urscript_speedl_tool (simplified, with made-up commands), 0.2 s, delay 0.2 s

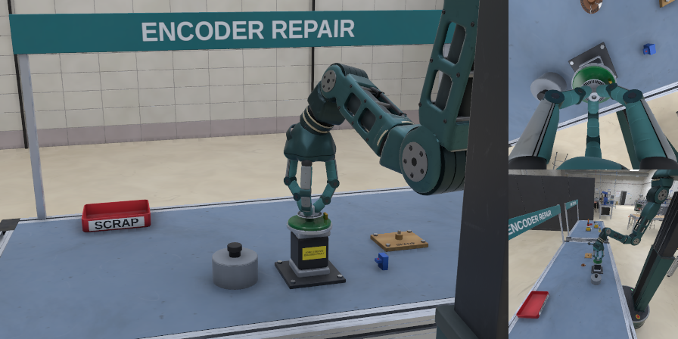R 99 337 1016, -1 100 0, 72 0 -69, 11, tips 0 -12 152, 12 7 151, -13 7 152. Base. Camera 476, 0 25 97, 100 1 0

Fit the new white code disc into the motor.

speedl(in_tool([0.005, 0.000, 0.068, 0.00, 0.00, 0.00]), a=5)
rq_move(255)
set_thumb([0.000, 0.000, 0.000])
set_index([0.000, 0.000, 0.000])
set_middle([0.000, -0.005, 0.000])
set_base([0.000, 0.000, 0.00])
